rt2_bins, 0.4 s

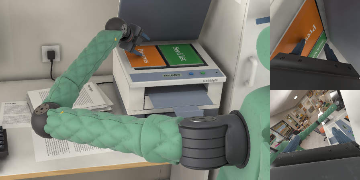R 551 -146 501, -6 99 -12, 91 0 -42, 110. L 908 214 262, 46 -66 -60, 34 -49 80, 65. Camera -831 649 1044, 85 -20 -49, -21 -98 4

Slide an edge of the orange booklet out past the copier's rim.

0 128 128 128 128 128 128 0 128 162 126 128 128 128 104
